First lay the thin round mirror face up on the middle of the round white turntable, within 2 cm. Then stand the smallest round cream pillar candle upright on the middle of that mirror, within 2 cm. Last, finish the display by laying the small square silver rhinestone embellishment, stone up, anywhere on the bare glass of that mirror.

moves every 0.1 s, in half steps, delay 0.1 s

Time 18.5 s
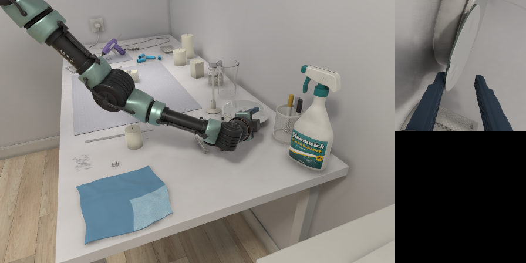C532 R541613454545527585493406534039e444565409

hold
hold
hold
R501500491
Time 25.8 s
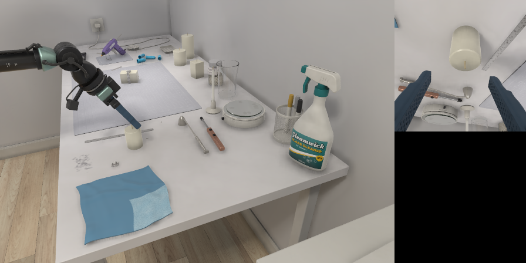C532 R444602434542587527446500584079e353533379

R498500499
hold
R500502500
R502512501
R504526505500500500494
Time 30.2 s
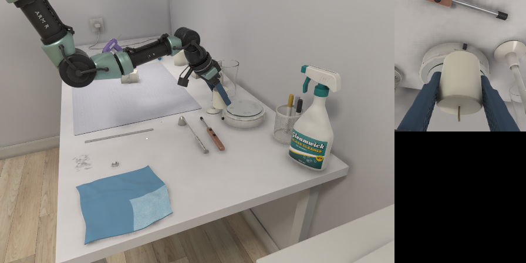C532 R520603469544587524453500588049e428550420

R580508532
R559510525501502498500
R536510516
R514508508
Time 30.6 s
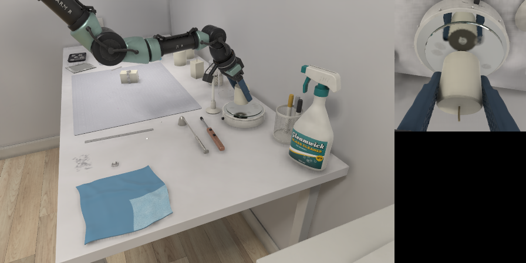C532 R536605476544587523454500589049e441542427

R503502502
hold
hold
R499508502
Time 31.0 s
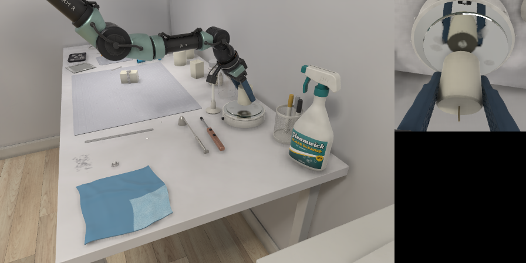C532 R536605476544587523454500589049e442541427

R499514504
R501520506
R501522506
R500518503
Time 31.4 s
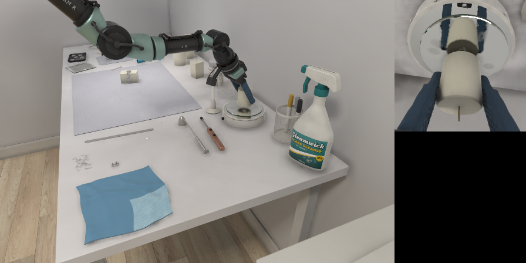C532 R536609477544587523454500589049e443540428

R500510500500500500523
hold
R500502500
hold
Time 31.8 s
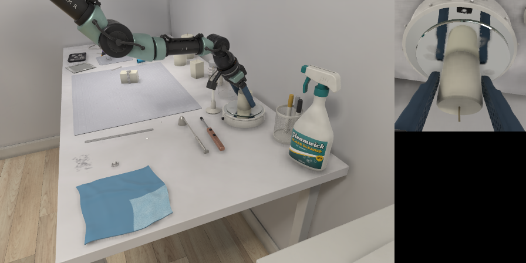C532 R536611477544587523454500589072e443540428

hold
hold
R487494494
R473486486
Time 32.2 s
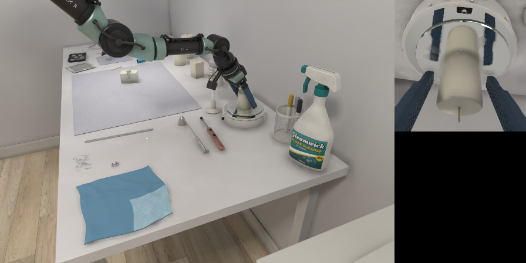C532 R535610477544587523454500589072e442541427

R451480475
R434476465500502500497
R424480455500504500500
R419490452500506500500
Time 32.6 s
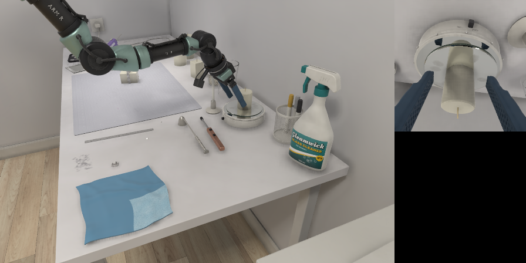C532 R522606470545586523455500589069e427551420

R417500448499508502497
R415504447499508502494
R416506445500508500500
R416506445500508500497
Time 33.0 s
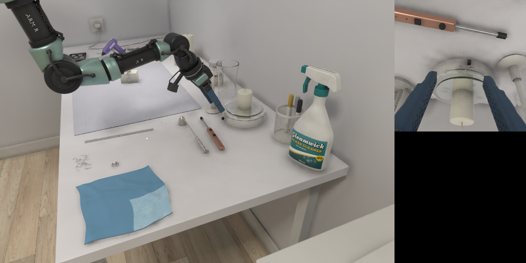C532 R504606458546586520460500592063e408556410

R416506445500508500500
R418506446499508502497
R418506446499510502500
R415506447500510500497
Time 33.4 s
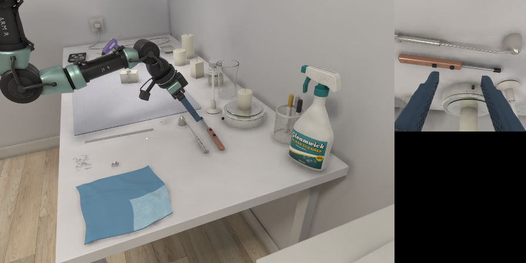C532 R485607446547587517467500594057e389555400

R415506447500508500500
R418506446500508500497
R418506446500508500500
R418504446499508502497
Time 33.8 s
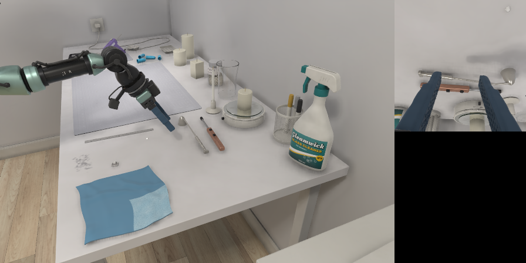C532 R467608434548586514472500596051e369548391

R418504446499508502500
R416506445500508500500
R418508446500508500500e426428469
R420510448500508500497e436428476
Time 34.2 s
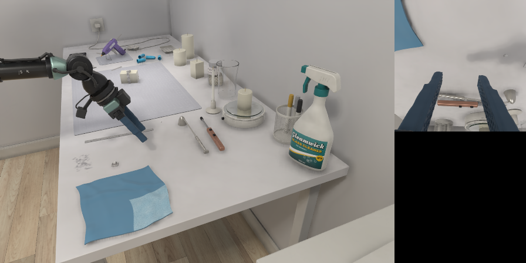C532 R448609422549587511478500598048e351534384

R426518452498508499500e446434486
R436526459498506499500e460446494
R452526471500504500500e475464497
R470518481e486480500
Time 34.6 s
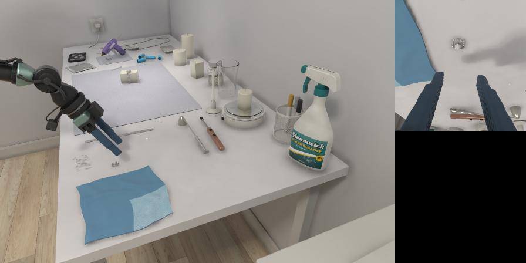C532 R435613413550586509483500599045e342522382

R486510492
R497504498
hold
hold
R500508500500500500497
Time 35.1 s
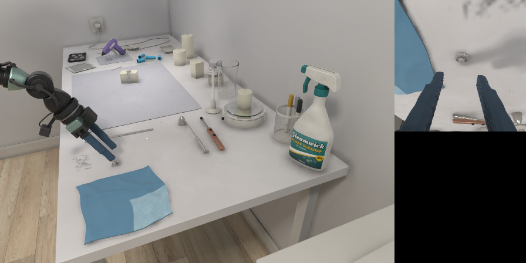C532 R433615411550586508483500599045e341521382

R500516500500500500494
R502526501
R502534501
R502530501
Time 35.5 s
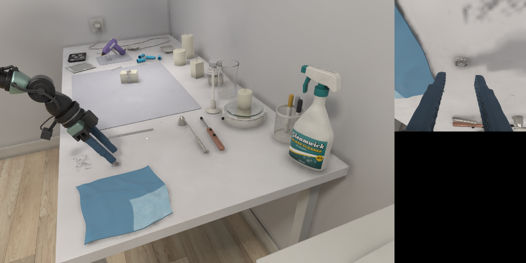C532 R433619412550586508483500599039e343523383

R500522500
R500514500
R500508500
hold
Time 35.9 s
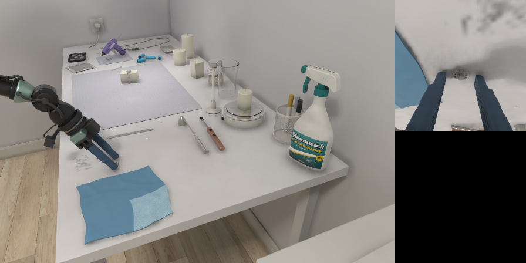C532 R433623412550586508483500599039e344525384

hold
R500502500499500502461
hold
R500502500500500500500
hold
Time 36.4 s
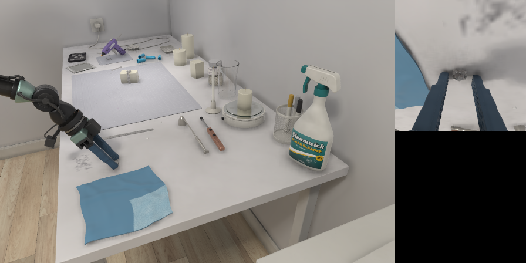C532 R433623412549587508483500599019e344525384

hold
hold
hold
hold
R506488502
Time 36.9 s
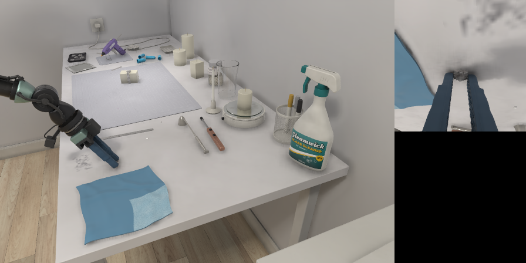C532 R433623412549587508483500599019e344525384

R513470506500498500500
R524450517500496500500
R539440525500496500500
R555450537500494500500
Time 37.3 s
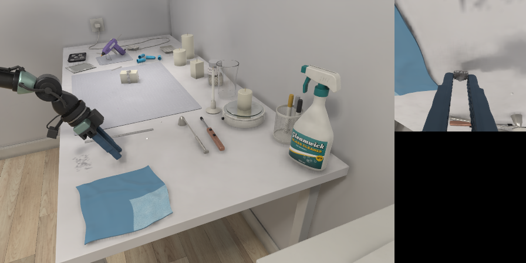C532 R440612416549587510480500598019e345526382

R568468546500492500500
R579484551500492500500
R585492556500492500500
R586496559500492500500
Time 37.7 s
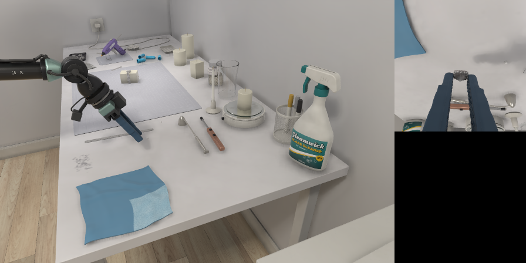C532 R455609426548587512475500597019e358540386

R584498558500492500500
R585498556500492500500
R585496556500490500500
R585496556500490500500
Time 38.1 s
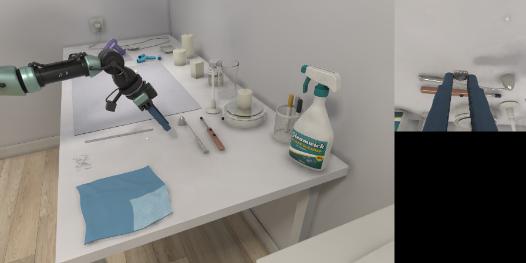C532 R474609439547587515469500595019e377552394

R585496556500492500500
R585496556500492500500
R585496556501492498500
R585496556501492498500
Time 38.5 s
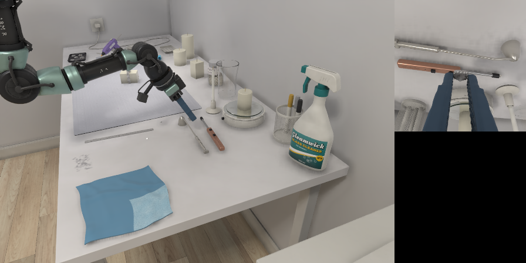C532 R493608452546587518463501593019e397556404

R585496556500492500500
R585496556500492500500
R584498555501492498500
R580504550501492498500
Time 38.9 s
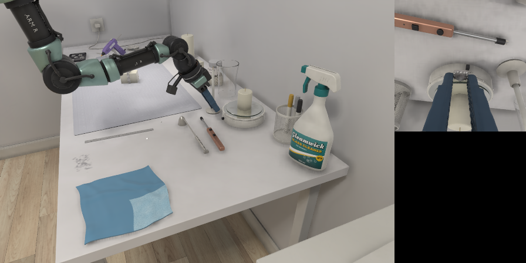C532 R512608464545587521457500590019e417554415

R573510542500494500500
R555512529500496500500
R534510517
R514506508
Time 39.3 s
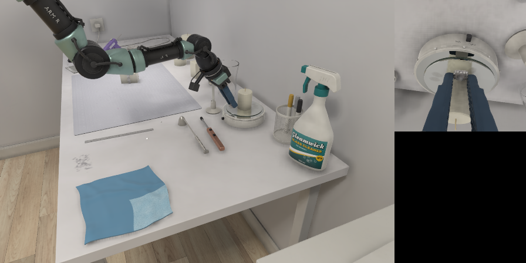C532 R524610471544587522454500589019e430549422

hold
hold
hold
R500506500
R500512500
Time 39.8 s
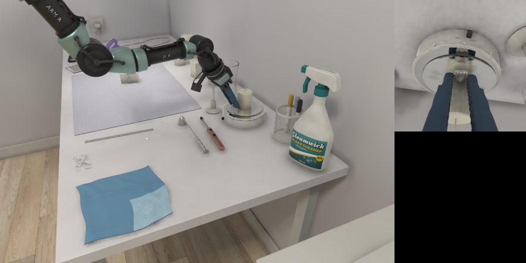C532 R524610472545587522454500589019e430549422

R502516501
R500516503
R499512502
R500506500500500500515
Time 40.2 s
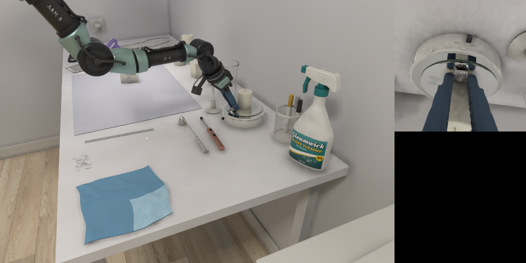C532 R525613472544587522454500589019e430549422

hold
hold
hold
hold
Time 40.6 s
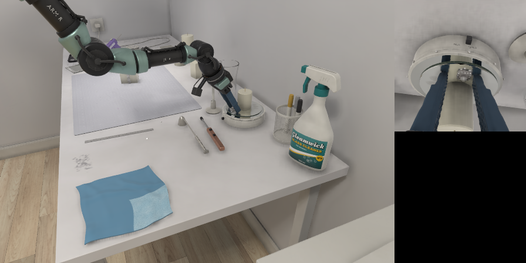C532 R525614472545587522454500589034e431549422

hold
R495494497
R489484495500500500510
R480468490
R467458484500500500523
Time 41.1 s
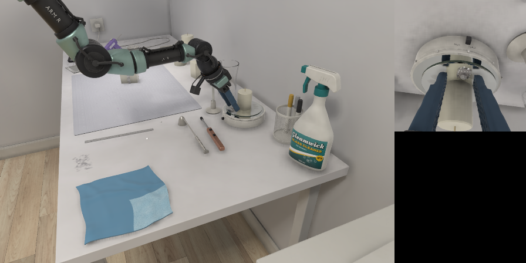C532 R522610471545587522454500589044e427550420

R456454479
R450456474500500500517
R448456473
R450460474500500500507
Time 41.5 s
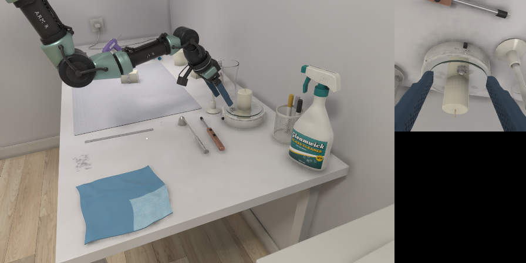C532 R510599465545586523454500589079e417554415

R462470481
R477482488
R489492495
hold
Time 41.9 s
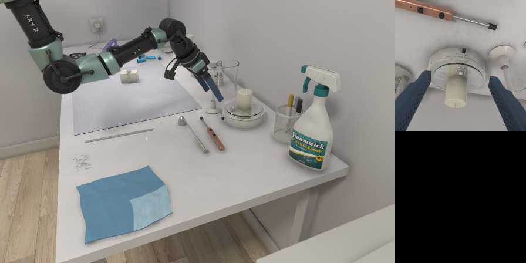C532 R506595462545586523454500589080e412555412

hold
hold
hold
hold
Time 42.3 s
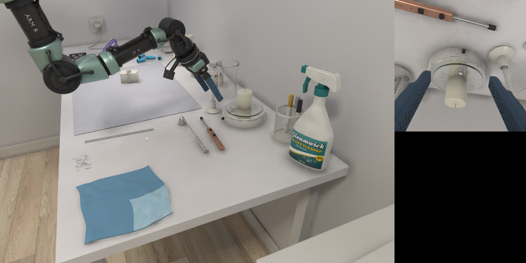C532 R506595462545587523454500589080e412555412

hold
hold
hold
hold
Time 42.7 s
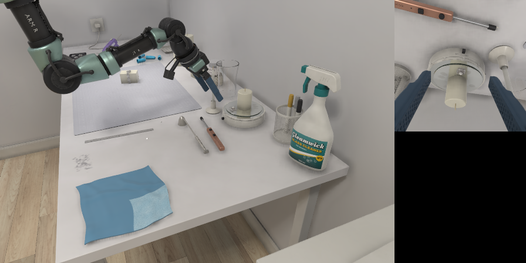C532 R506595462545587523454500589080e412555412

done
